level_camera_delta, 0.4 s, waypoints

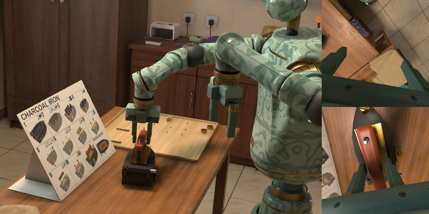R -21 717 1678, 0 100 -1, 100 0 -9, 37. L 197 518 1350, 1 100 1, 29 1 -96, 110. Base. Camera 1635, 2 33 94, 100 -6 0

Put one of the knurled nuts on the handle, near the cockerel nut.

R511442518501504500503 L500500500 B500500500
